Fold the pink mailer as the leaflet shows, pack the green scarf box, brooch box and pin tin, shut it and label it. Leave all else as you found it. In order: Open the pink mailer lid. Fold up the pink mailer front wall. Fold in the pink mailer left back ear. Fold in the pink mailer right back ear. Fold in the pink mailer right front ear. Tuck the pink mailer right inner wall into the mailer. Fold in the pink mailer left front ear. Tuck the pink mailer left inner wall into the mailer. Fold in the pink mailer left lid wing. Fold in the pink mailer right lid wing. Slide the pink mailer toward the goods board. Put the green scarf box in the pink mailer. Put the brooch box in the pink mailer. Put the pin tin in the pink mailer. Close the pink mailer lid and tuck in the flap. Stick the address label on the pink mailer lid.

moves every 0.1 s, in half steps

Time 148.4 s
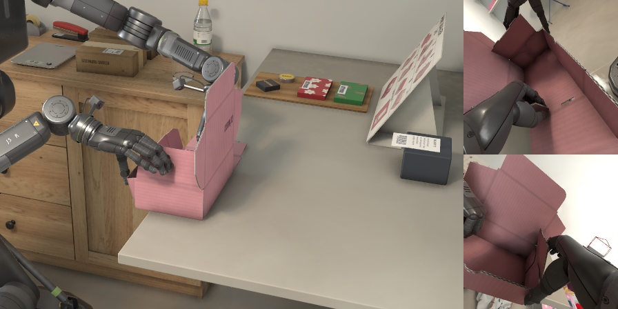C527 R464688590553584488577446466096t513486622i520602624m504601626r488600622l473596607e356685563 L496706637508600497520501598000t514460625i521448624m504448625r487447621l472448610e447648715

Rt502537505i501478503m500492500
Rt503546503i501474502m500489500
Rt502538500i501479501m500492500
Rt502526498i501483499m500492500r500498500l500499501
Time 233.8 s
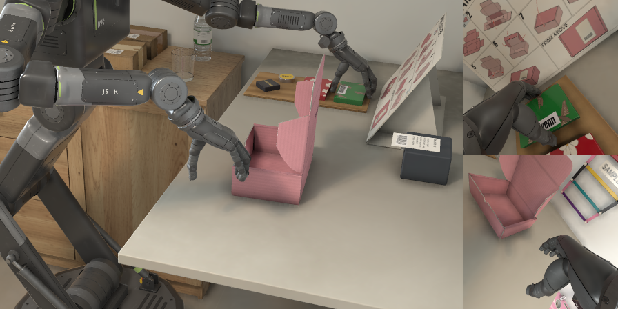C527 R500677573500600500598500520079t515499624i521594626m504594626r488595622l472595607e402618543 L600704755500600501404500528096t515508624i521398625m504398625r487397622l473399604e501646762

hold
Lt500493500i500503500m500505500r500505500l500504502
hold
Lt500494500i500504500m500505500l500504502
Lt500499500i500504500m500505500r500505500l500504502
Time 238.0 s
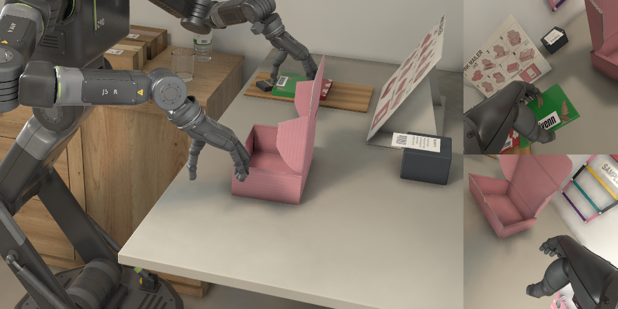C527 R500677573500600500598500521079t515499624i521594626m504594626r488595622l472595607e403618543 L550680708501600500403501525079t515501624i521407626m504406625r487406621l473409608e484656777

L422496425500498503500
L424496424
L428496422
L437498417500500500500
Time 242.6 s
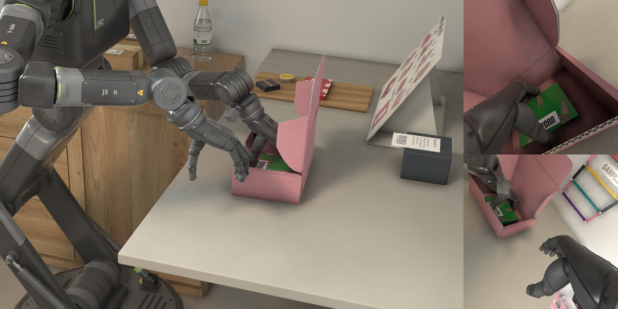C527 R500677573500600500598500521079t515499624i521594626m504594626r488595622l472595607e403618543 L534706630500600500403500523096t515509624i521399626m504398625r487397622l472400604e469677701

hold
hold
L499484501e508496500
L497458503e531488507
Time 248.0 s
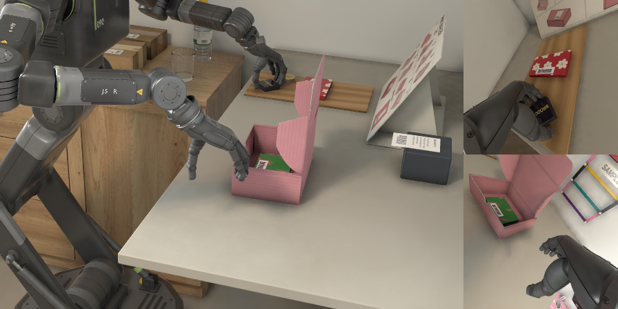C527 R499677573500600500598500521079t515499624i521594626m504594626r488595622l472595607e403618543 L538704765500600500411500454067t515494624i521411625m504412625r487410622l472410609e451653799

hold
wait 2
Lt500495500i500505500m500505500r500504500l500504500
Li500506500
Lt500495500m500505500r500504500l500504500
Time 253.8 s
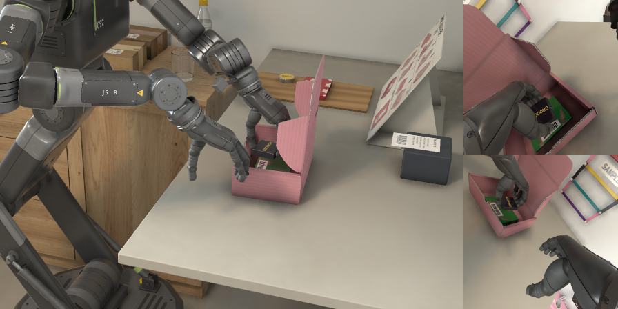C527 R500678572500600500598500520079t515499624i521594626m504594626r488595622l472595607e403618543 L530689622500600501410499543050t515486624i521421625m504421625r487421621l473424609e493661708

L512572495
L501558504
L498540504
L500518503
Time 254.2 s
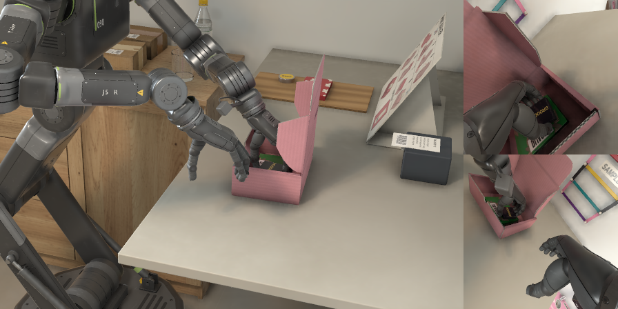C527 R500677573500600500598500521079t515499624i521594626m504594626r488595622l472595607e403618543 L532701621500600501410500543050t515486624i521421625m504421625r487421621l473424609e491664708

hold
hold
hold
Le485512495
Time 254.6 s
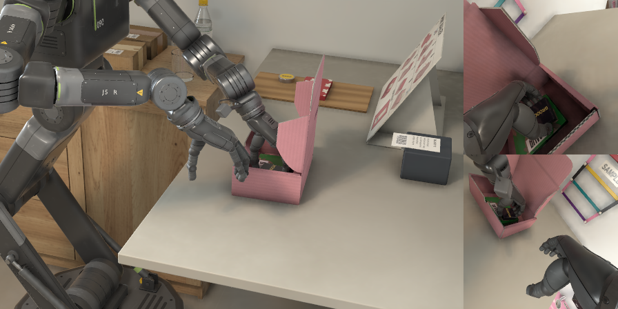C527 R500677573500600500598500520079t515499624i521594626m504594626r488595622l472595607e403618543 L532701621500600501410500543050t515486624i521421625m504421625r487421621l473424609e490664708

Le467526487
Le453534480
Le449532476
Le452528476
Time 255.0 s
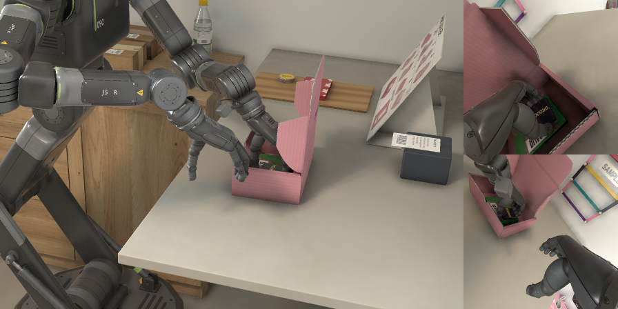C527 R500678573500600500598500521079t515499624i521594626m504594626r488595622l472595607e403618543 L532701621500600500410500543050t515486624i521421625m504421625r487421621l473424609e483669705

hold
hold
Lt499488498m501504499r501501501
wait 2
Lt500491500i500504500m500502500r500501500
Lt500497500i500501500m500501500
Lt500501500i500499500m500499500r500499500l500499500
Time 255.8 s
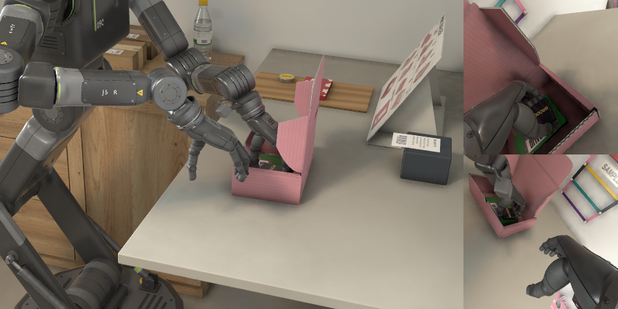C527 R500677573500600500598500521079t515499624i521594626m504594626r488595622l472595607e403618543 L532701621500600501410500543050t515487624i521421625m505421625r488421622l473424609e480671703

Lt500501500i500499500m500499500r500498500l500498500
Lt500502500i500498500m500498500r500497500l500497500
Lt500502500i500497500m500497500r500497500l500497500
Lt500506500i500493500m500493500r500493500l500492500
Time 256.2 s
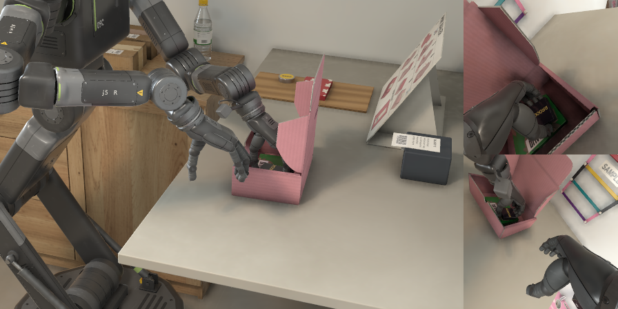C527 R500678573500600500598500520079t515499624i521594626m504594626r488595622l472595607e403618543 L532702621500600501410500543056t515489624i521418625m505419625r488418622l473421609e479671703

Li500492500m499492500l501492500
Lt500504500i500493500m499492500r500496499
Li500498500m499494500
Li500501500l500499500
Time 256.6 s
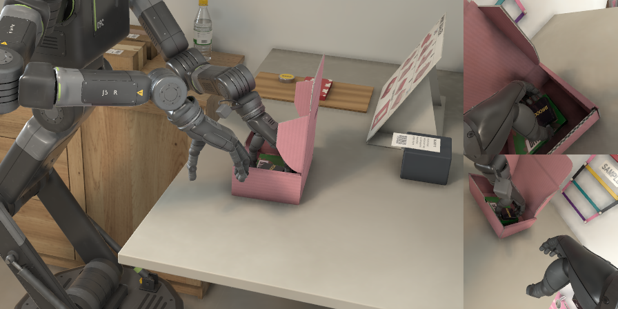C527 R500678573500600500598500520079t515499624i521594626m504594626r488595622l472595607e403618543 L532702621500600501410500543068t515494624i521411625m504410625r488413622l474414609e479671703

Lm500501500
L500490503m500503500l499499500
L497468503l499498500e520486504
L496442504e540472512
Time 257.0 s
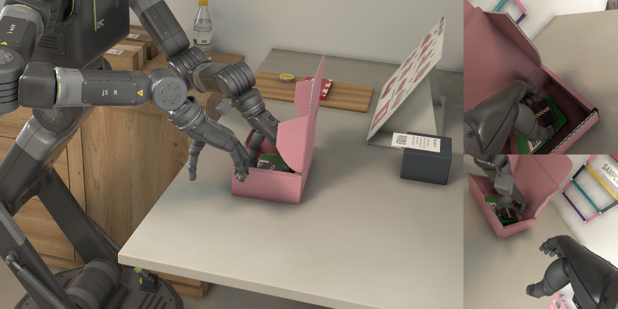C527 R500677573500600500598500521079t515499624i521594626m504594626r488595622l472595607e403618543 L532698621500600501410500543067t515494624i521412625m504412625r488413621l473411609e481671703

L487422512l500498500e558460523
L476418527e563456535
L456432547499498501500e545474548
L444450569499496501500e521500556
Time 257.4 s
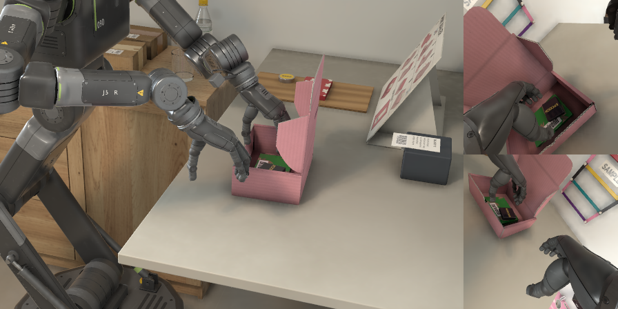C527 R500678573500600500598500521079t515499624i521594626m504594626r488595622l472595607e403618543 L526684627501600500409501542067t515494624i521412625m504412625r488412621l473411609e491664710

L443468586500494500500e502518562
L458476597501494501500e510510574
L480484604501494501500e516498587
L498488609501494501500e513496596
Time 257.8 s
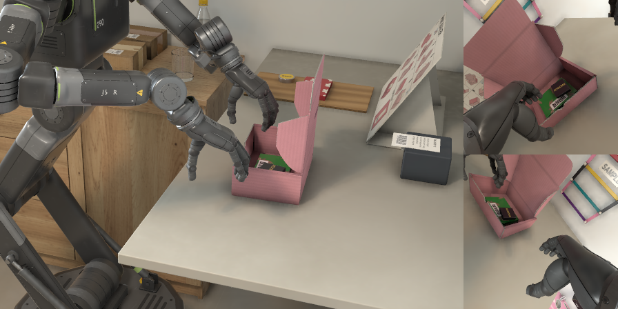C527 R499677573500600500598500521079t515499624i521594626m504594626r488595622l472595607e403618543 L519680645501600500408501538067t515494624i521412625m504412625r488412621l473411609e493666725

L509492610501494501500
L512494610501494501500
L514496608
L515494610500494500500
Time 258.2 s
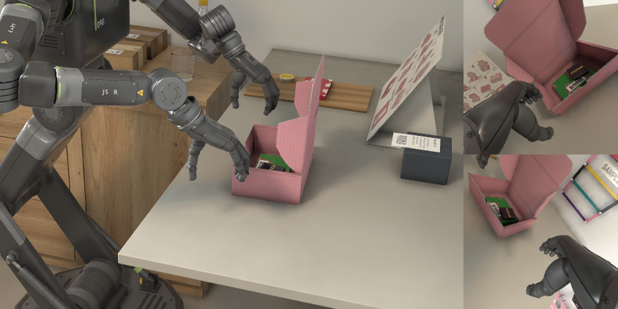C527 R500678573500600500598500521079t515499624i521594626m504594626r488595622l472595607e403618543 L522679666500600500406500535067t515494624i521412625m504412625r488412621l473411609e492666744

L517494609500494500500
L517494606500492500500e479480599
L521496607500490500500
L524498608500488500500
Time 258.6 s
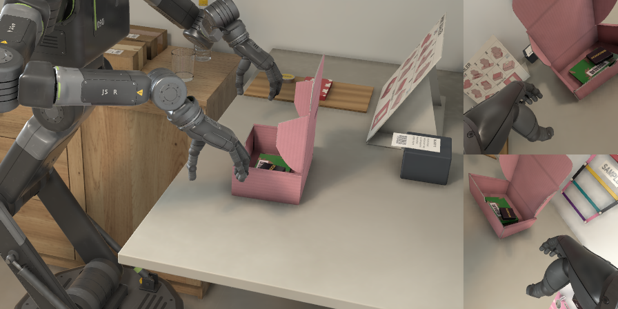C527 R500677573500600500598500521079t515499624i521594626m504594626r488595622l472595607e403618543 L525679687501600500404501530067t515494624i521412625m504412625r488412621l473411609e488662764

L527500605501486501500
L530500605501484501500
L531502604500482500500
L532502605500480500500
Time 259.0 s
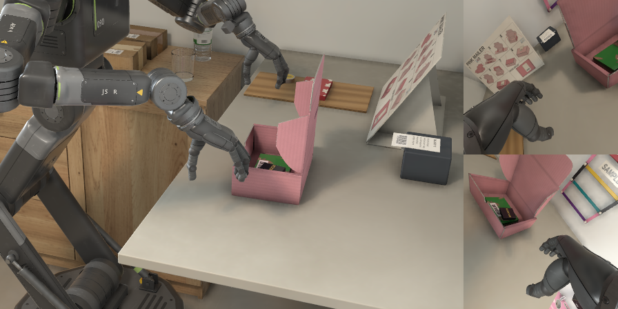C527 R500677573500600500598500521079t515499624i521594626m504594626r488595622l472595607e403618543 L531679707500600500402500519067t515494624i521412625m504412625r488412621l473411609e480656781

L534502604500480500500
L533500602500480500500
L531502604500480500500e461438567
L532502605500480500500
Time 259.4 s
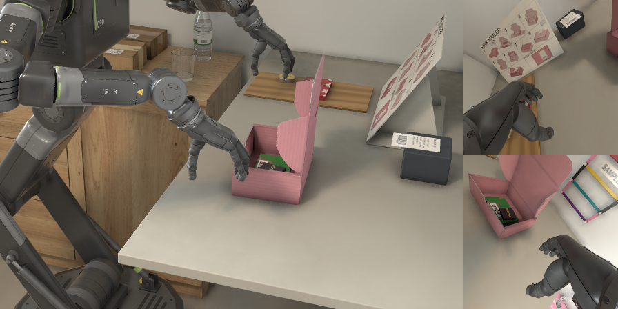C527 R499677573500600500598500521079t515499624i521594626m504594626r488595622l472595607e403618543 L537679728500600500400500506067t515494624i521412625m504412625r488412621l473411609e472646794

L535502605501482499500
L534500604501482499500
L533500602500480500500
L531500601500480500500
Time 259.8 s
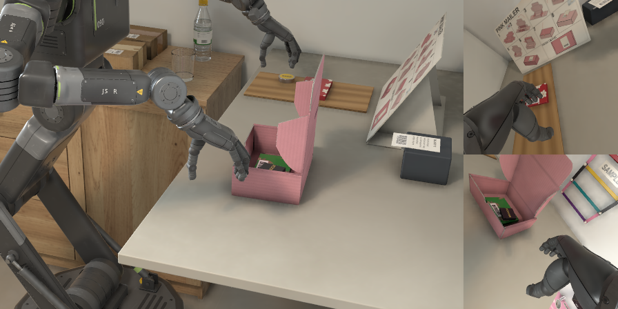C527 R499677573500600500598500521079t515499624i521594626m504594626r488595622l472595607e403618543 L543680748500600500400500493067t515494624i521412625m504412625r488412621l473411609e465633804

L533502602500480500500
L533502602501482499500
L533502602500482500500
L531504601500482500500
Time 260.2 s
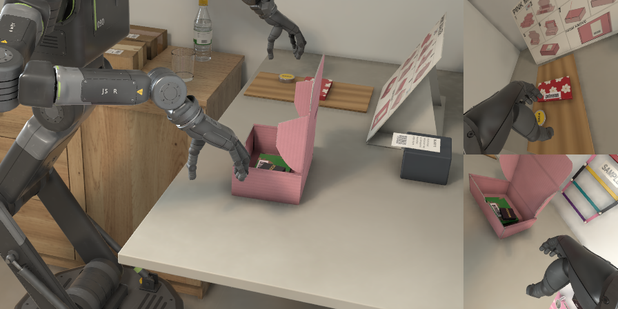C527 R499677573500600500598500521079t515499624i521594626m504594626r488595622l472595607e403618543 L550681768500600500402500481067t515494624i521412625m504412625r488412621l473411609e462618808

L529522592500482500500
L524540575501484499500
L513558545
L506558519
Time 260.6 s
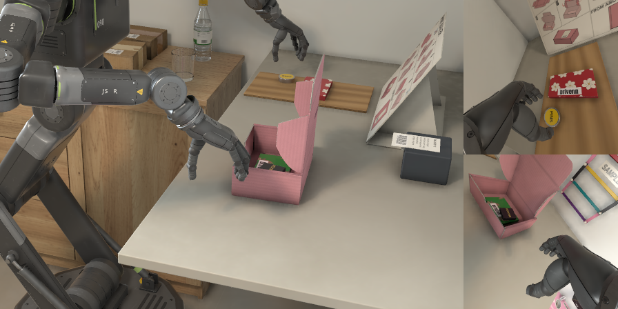C527 R500677573500600500598500520079t515499624i521594626m504594626r488595622l472595607e403618543 L554689781500600500404500472067t515494624i521412625m504412625r488412621l473411609e462618808

L500538503
L499514499
hold
hold
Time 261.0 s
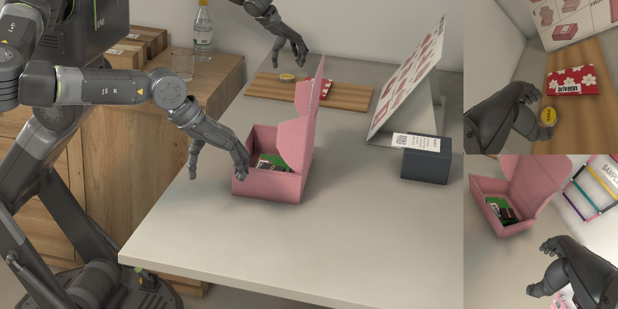C527 R499677573500600500598500520079t515499624i521594626m504594626r488595622l472595607e403618543 L554693781500600500404500472067t515494624i521412625m504412625r488412621l473411609e461623808

hold
hold
L501514499t500498500r500501500l499500500
L501530499t501494500i500503500m500501500
L499542499t500498500i500502500m500502500
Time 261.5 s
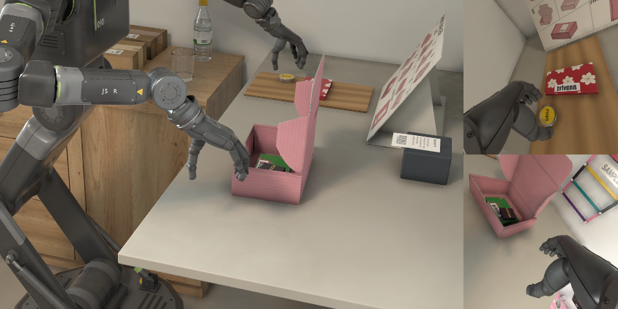C527 R499677573500600500598500521079t515499624i521594626m504594626r488595622l472595607e403618543 L554695781500600500404500472065t515493624i521413625m504412625r488413621l473413610e461626807

L500538500
L500534500l500499499
L501530499
L500518500l500499500
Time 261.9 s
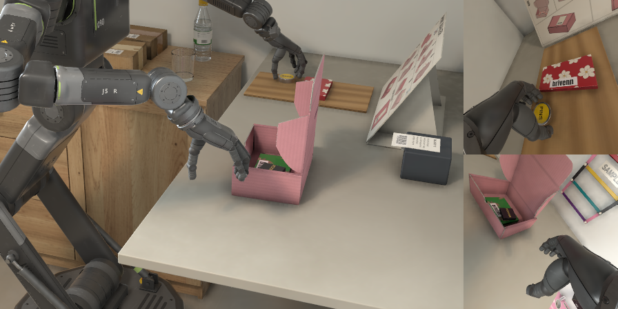C527 R500677573500600500598500521079t515499624i521594626m504594626r488595622l472595607e403618543 L554703781500600500404500472063t515492624i521414625m504414625r488413621l473415610e461632806

Ll500500499
Ll500499500
L499498499l499497499
Ll499497499
